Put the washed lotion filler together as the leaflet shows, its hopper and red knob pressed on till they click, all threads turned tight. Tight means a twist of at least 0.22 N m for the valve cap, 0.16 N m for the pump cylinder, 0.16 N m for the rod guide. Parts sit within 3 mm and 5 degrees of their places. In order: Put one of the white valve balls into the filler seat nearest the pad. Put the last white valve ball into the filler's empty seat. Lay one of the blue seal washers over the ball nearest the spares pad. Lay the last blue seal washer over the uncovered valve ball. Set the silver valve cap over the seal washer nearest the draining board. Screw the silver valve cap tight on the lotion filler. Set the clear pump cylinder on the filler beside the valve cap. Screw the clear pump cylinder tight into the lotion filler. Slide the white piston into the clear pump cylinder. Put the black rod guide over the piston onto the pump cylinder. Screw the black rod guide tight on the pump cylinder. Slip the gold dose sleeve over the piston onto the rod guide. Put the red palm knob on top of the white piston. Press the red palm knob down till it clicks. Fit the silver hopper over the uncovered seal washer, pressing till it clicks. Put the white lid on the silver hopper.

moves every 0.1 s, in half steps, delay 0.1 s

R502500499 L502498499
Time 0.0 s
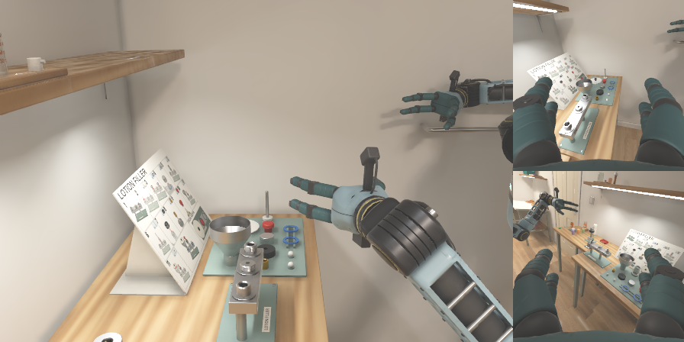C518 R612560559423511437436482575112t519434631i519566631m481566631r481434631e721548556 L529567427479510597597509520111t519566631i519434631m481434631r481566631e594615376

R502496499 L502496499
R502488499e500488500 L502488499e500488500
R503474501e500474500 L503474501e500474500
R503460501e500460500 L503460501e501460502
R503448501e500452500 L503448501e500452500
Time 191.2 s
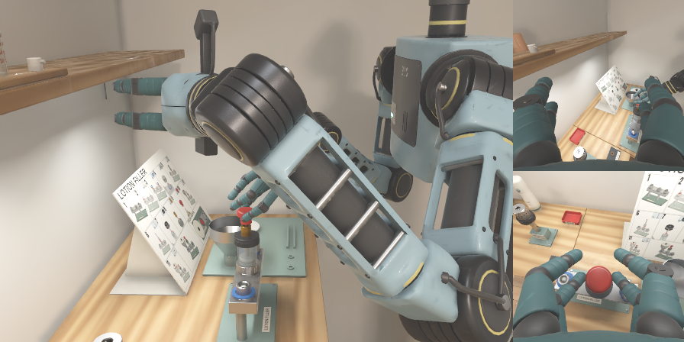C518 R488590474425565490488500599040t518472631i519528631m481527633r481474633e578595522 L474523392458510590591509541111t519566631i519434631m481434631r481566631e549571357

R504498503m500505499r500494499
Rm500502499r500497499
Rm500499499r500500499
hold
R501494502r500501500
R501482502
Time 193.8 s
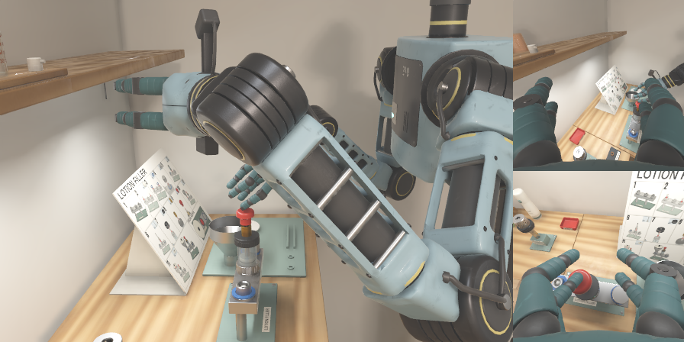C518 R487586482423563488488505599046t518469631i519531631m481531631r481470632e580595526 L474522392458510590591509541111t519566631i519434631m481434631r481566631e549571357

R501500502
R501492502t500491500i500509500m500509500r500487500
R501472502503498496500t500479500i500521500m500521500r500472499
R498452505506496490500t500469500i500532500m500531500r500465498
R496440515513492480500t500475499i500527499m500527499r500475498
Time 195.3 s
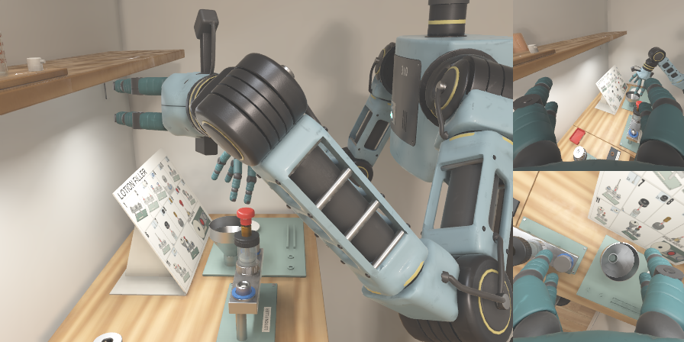C518 R480594514468595495459491591112t518434631i519566631m481566631r481434631e556589530 L474522392458510590591509541111t519566631i519434631m481434631r481566631e549571357

R483576584511480468500
R486582567511480468500
R491582546508482471500
R497570526507486477500
R499550512504490485500
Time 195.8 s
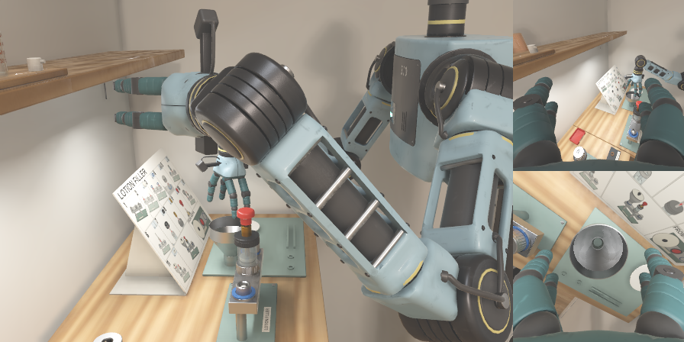C518 R477612529494600499444497583112t518434631i519566631m481566631r481434631e551585539 L474522392458510590591509541111t519566631i519434631m481434631r481566631e549571357

R502526504503494492500
R503510501501498497500
hold
hold
hold
R503516501
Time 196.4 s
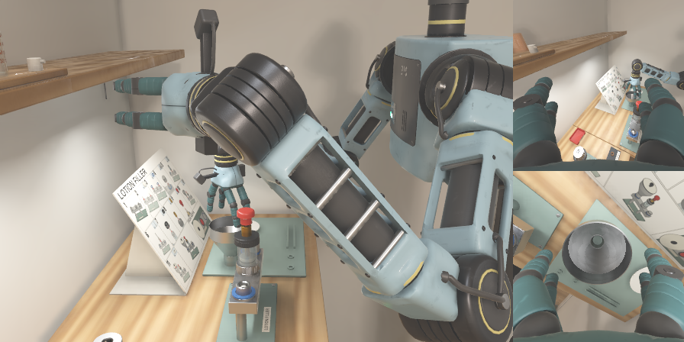C518 R477617530500600501441499581112t518434631i519566631m481566631r481434631e550584539 L474522392458510590591509541111t519566631i519434631m481434631r481566631e549571357

R504534500
R504542500
R504538500
R504524500
R503510501
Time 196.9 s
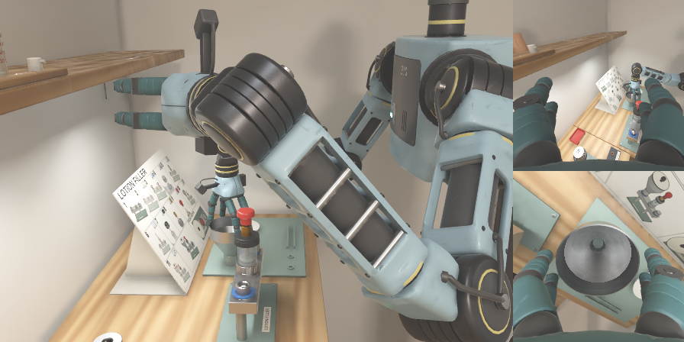C518 R477624530500600501441499581112t518434631i519566631m481566631r481434631e552585539 L474522392458510590591509541111t519566631i519434631m481434631r481566631e549571357

hold
hold
Rt501506500i500494500m500494500r500506500
Rt501512500i500488500m500488500r500512500
Rt500508501m500489500
Rt500501501i500500501m500499501r500501501
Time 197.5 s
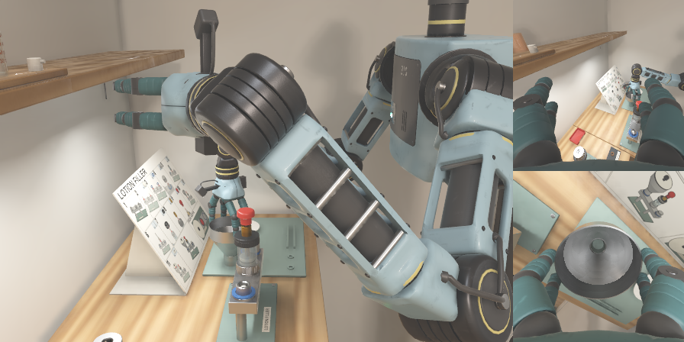C518 R477625530500600501441499581102t519441631i519559631m481560631r481441632e552586538 L474522392458510590591509541111t519566631i519434631m481434631r481566631e549571357

Rt500510503i500487504m500486504r500512504
Rt500520503i500472504m500471504r500527504
Rt500525502i500463502m500462502r500536502
hold
hold
R501480502
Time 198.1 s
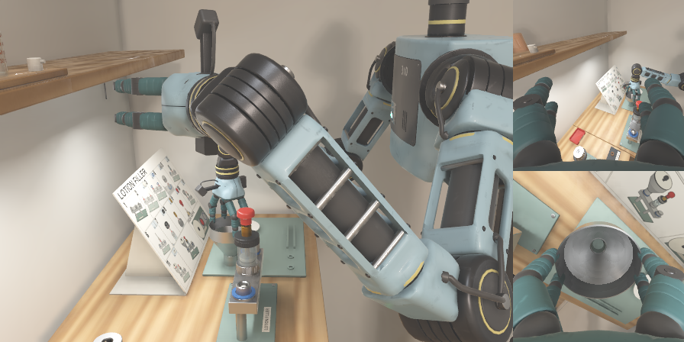C518 R477625530500600501441499581099t519443632i519558633m481559632r481444633e552586538 L474522392458510590591509541111t519566631i519434631m481434631r481566631e549571357

R503456501
R506428499e482488509
R513410494498502501500e480472545
R530402479e481450594
R552404466e484430619
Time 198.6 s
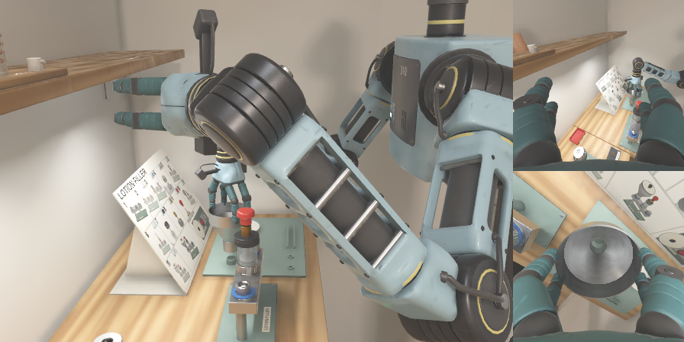C518 R478612529499600500442499581099t519443632i519558633m481559632r481444633e550584541 L474522392458510590591509541111t519566631i519434631m481434631r481566631e549571357

R577420452e493432605
R590436443e500442578
R597448433498500496500e497452555
R598450431e491456540
R594450428e479458526
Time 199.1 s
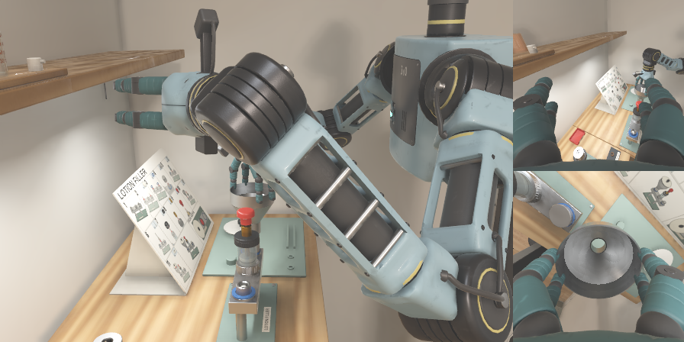C518 R495596516498600501442499582099t519443632i519558633m481559632r481444633e549571562 L474522392458510590591509541111t519566631i519434631m481434631r481566631e549571357

R588450424e464456513
R575446417e444452494
R560442409e424448472
R534438401e409444449
R510438397e405444428
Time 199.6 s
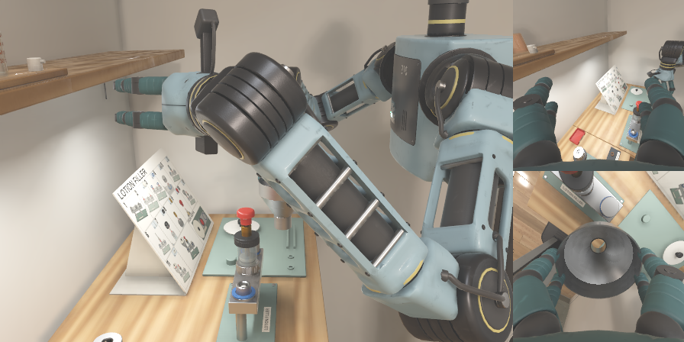C518 R511585500499600500442499582099t519443632i519558633m481559632r481444633e540560564 L474522392458510590591509541111t519566631i519434631m481434631r481566631e549571357

R485440396t499523502m501462501r501533501e409430422
R466442397e418412422
R448446401497500499500e429398423
R439450405e444394425
R432462406e457398421
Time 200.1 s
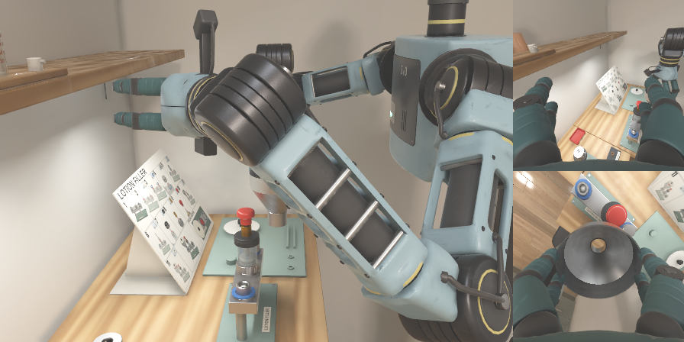C518 R507572476500600501442499581099t519443632i519558633m481559632r481444633e520543546 L474523392458510590591509541111t519566631i519434631m481434631r481566631e549571357

R431478407e470408419
R435514411e481446418
R443548423e489490423
R459578447e496524446
R476592469e500538469
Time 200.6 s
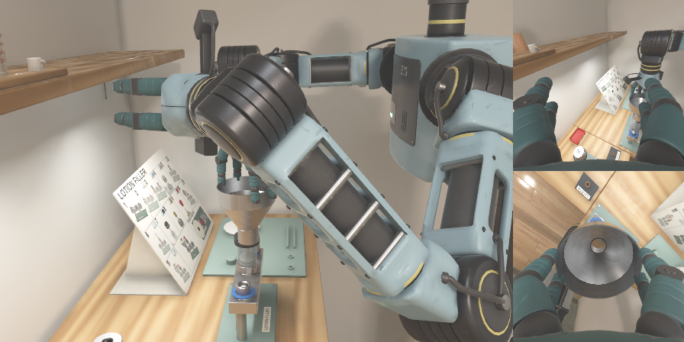C518 R490574454501600501442500581099t519443632i519558633m481559632r481444633e513528528 L474522391458510590591509541111t519566631i519434631m481434631r481566631e549571357

R490586489e503540488
R498564496e503528496
R501536502e503518501
Re502512499
hold
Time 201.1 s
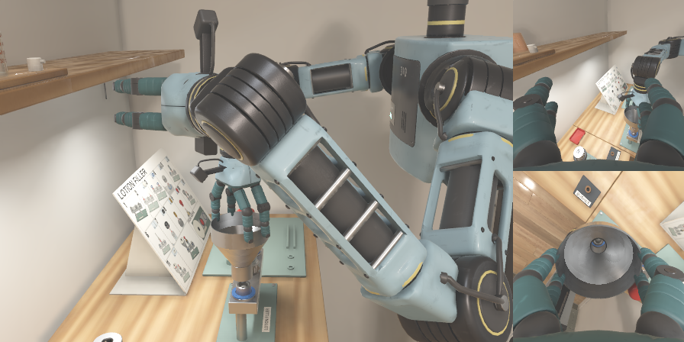C518 R488589451500600500442500581099t519443632i519558633m481559632r481444633e513535524 L474522392458510590591509541111t519566631i519434631m481434631r481566631e549571357

hold
hold
R505510502t499529501i501456499m501453499r501541499
R507522501t499544497i501434489m501432488r501563489
R505528502t499546496i501431486m501429486r501566487
R503526501t499546496i501430486m501428485r501566487
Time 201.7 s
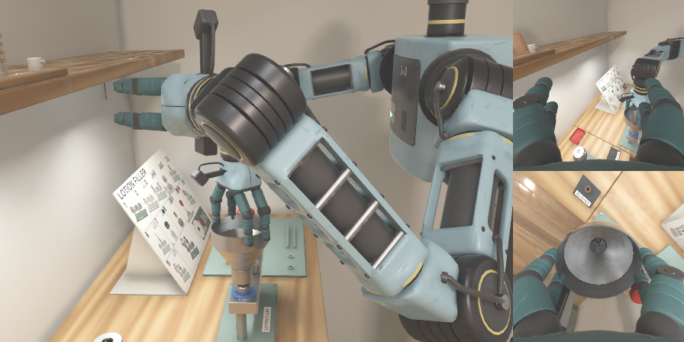C518 R488592451500600500442500581098t519444632i519558633m481558632r481444633e513537524 L474522392458510590591509541111t519566631i519434631m481434631r481566631e549571357

R503524501i501430485m501428484r501566486
R503524501i501430485m501429485r501566486
R503522501
R503522501
R503530501
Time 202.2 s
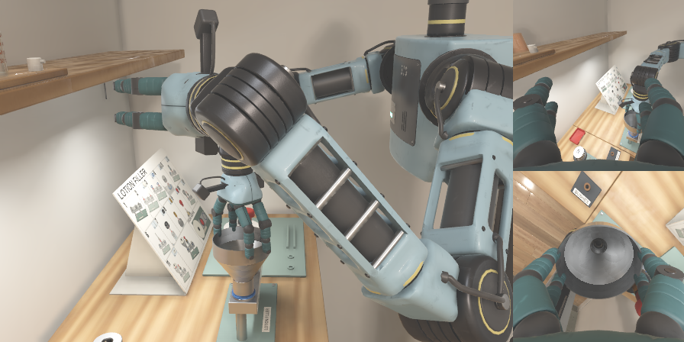C518 R489597451500600500442500581097t520445632i519557633m481558632r481445633e514539523 L474522392458510590591509541111t519566631i519434631m481434631r481566631e549571357

R501538502i500430486m500429486r500568485e502510499
R499538503
hold
R496500500500500500500 L494502501
hold
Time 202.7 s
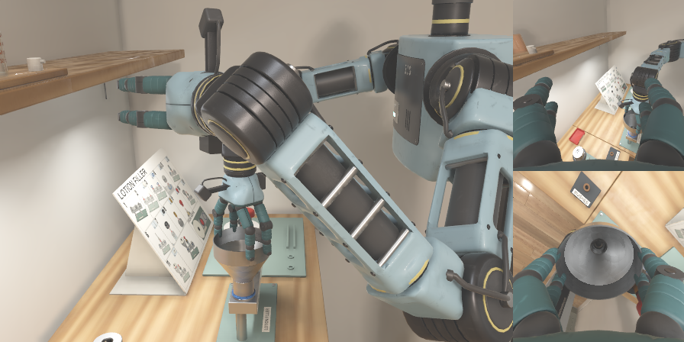C518 R489598451499600500442499581097t520445632i519558632m481559632r481445633e514539523 L475522392458510590591510541111t519566631i519434631m481434631r481566631e549571357

R496502500
hold
hold
R496502502
hold
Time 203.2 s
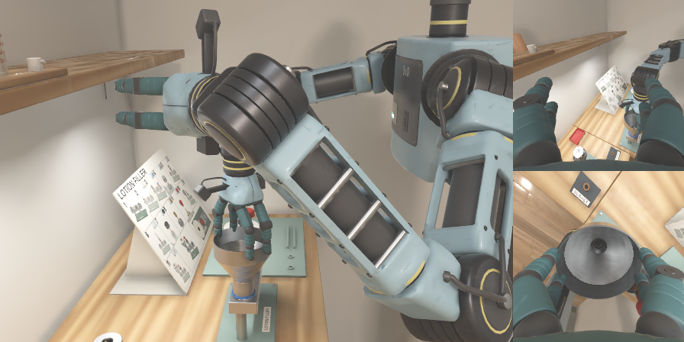C518 R489597451499600501442499581097t520445632i519557633m481559632r481445633e514539523 L474522392458510590591509541111t519566631i519434631m481434631r481566631e549571357

R499500503
R502500504
hold
R502498504497500499500
R500494504
R500494504497498499500
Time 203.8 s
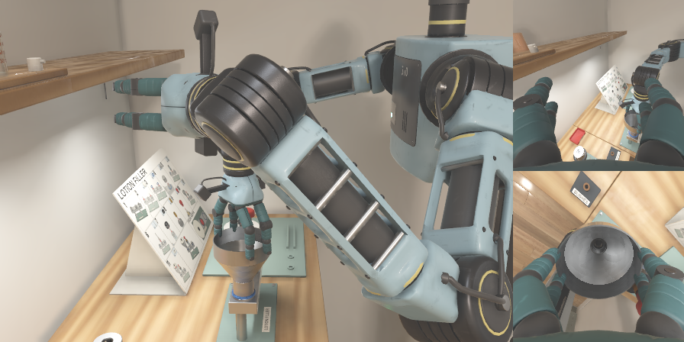C518 R489597451499600501442499582097t520445632i519558633m481559632r481445633e514539523 L474523392458510590591509541111t519566631i519434631m481434631r481566631e549571357

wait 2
R500496504t499542497i500434489m500433489r500564488
Rt499518501i500474502m500468502r500531501
Rt500499500i500501500m500501500r500499500
Rt500498500i500502500m500502500r500498500
Rt500497501i500503501m500504501r500497501
R502496504497500499500t499496501i500504500m500504500r500496500
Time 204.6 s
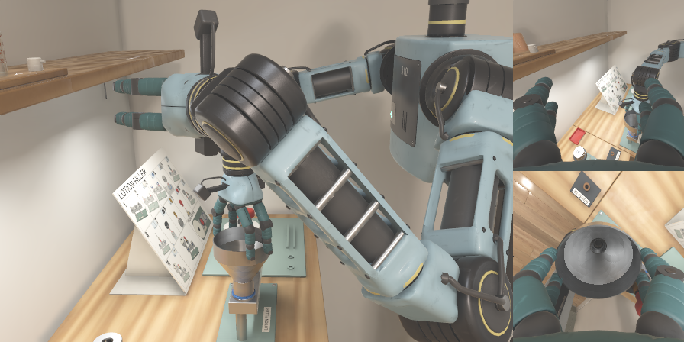C518 R489597451499600500442499581102t520442631i519560632m481560632r481441632e514539524 L474523392458510590591509541111t519566631i519434631m481434631r481566631e549571357

Rt499496501i500504499m500504499r500495499
Rt498494500i500504499r500495499
Rt499496499r500496499
Ri500502499r500498499
R503490501m500501500
